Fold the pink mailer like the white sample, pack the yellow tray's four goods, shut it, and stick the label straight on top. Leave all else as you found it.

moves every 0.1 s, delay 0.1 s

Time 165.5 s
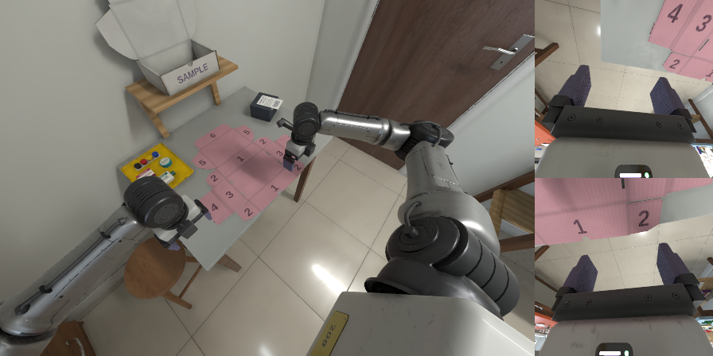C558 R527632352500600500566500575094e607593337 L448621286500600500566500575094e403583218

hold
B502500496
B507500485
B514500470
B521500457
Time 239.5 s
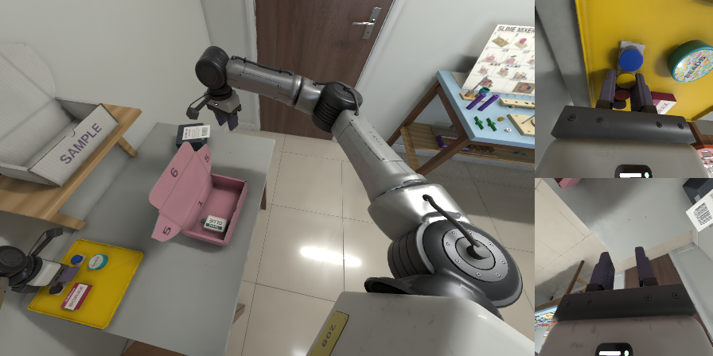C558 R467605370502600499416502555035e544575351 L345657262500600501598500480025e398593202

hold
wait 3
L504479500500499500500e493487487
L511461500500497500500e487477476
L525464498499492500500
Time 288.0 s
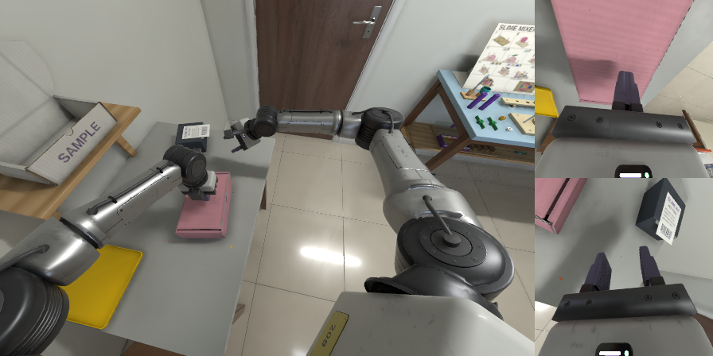C558 R465628371425565509452437561046e579591348 L452633316500600500600500499000e424562244

R502508530513488506500 L502524500
R502509529513488507500 L500518500
R503508530513488507500 L500510500
R503508530513488506500 L499503499
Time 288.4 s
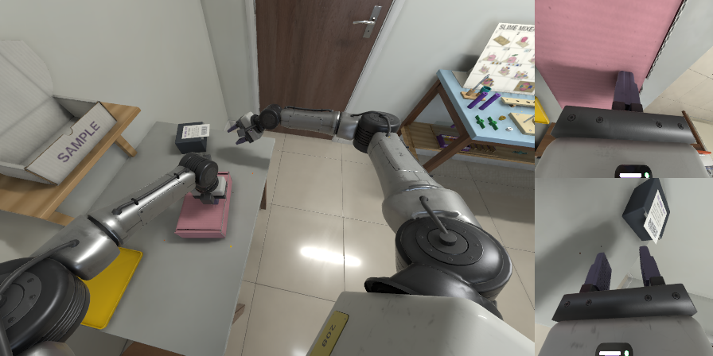C558 R466631384417556507450422538046e578595348 L456641317500600500600500499000e426566246

R503508530513488506500 L498491494500501500500
R503508530513488506500 L495478486
R503508529513488506500 L491478474500502500500e480476481
R502507527512488506500 L489487465500503500500
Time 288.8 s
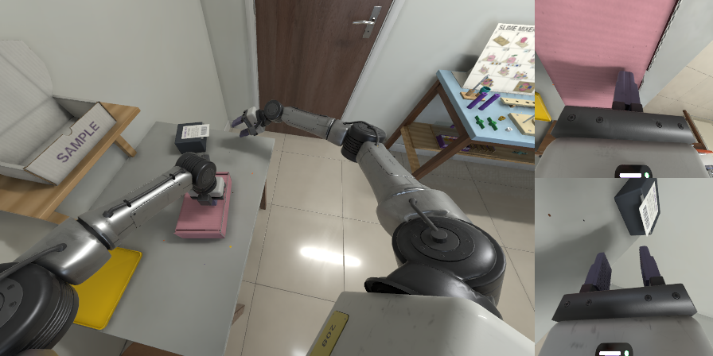C558 R468635397412547501453413514046e571603346 L455637314500600500600500499000e423563243

R501505517508493504500 L489492461500503500500
L488493460500504500500
R501501500501500500500 L488494460499504500500
L490495463499503500500
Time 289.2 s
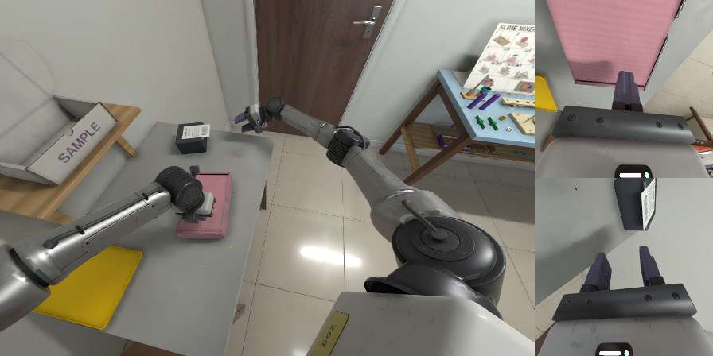C558 R469637405409542496458409499046e563607345 L449632295500600501600501493000e410555228

L494496478e490491484
hold
L500500500
hold
